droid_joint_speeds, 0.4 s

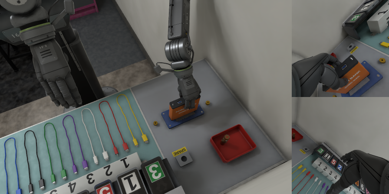R joints 137 5 -113 101 -84 67 -87, 468 75 379, 0 0 -100, 100 0 0, 81, tips 13 -10 103, 18 89 104, 3 90 105, -11 90 102, -24 88 86. L joints 49 80 -71 107 49 -41 44, 493 392 97, 1 1 -100, -100 1 -1, 23, tips 14 -21 104, 20 -57 105, 6 -56 105, -9 -36 47, -18 -35 43. Torso joints 782. Base. Camera 805 147 774, -50 16 -85, 39 92 -6

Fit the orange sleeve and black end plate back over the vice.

[0.00, 0.00, 0.00, -0.01, 0.00, 0.00, 0.00, 0.00, 0.000, 0.000, 0.000, 0.000, 0.000, 0.000, 0.000, 0.000, 0.000, 0.000, 0.000, 0.000, 0.000, 0.000, 0.000, 0.00, 0.00, 0.00, 0.00, 0.00, 0.00, 0.00, 0.68, -0.002, 0.051, 0.013, 0.004, -0.028, 0.007, 0.002, -0.026, 0.008, 0.000, 0.000, 0.000, 0.000, 0.000, 0.000, 0.000, 0.000, 0.000, 0.000]
